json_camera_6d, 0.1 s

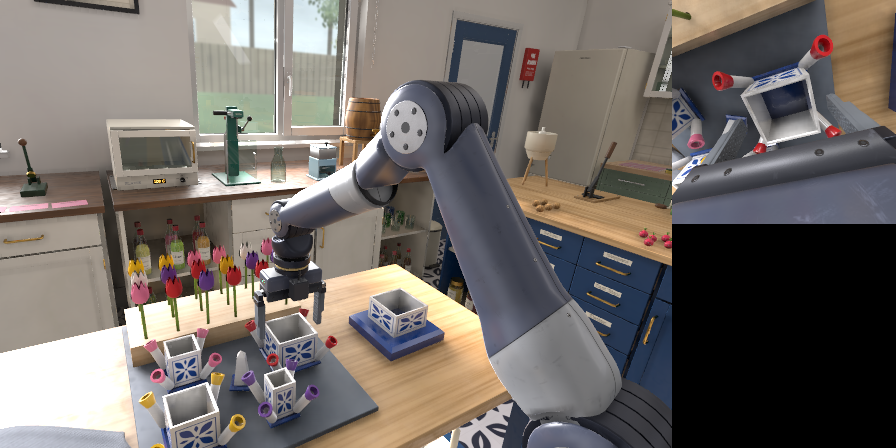R -91 199 789, -6 94 33, 86 -12 49, 110. Base. Camera 553, 5 -94 -34
{"arm": {"position": [-0.091, 0.199, 0.789], "rotation": [-0.502, -0.311, 0.807, 0.863, -0.116, 0.492], "gripper": 0.110}, "base": [0.000, 0.000, 0.000]}

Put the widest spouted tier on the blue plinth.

{"arm": {"position": [-0.092, 0.216, 0.795], "rotation": [-0.502, -0.310, 0.807, 0.863, -0.117, 0.492], "gripper": 0.110}, "base": [0.000, 0.000, 0.000]}
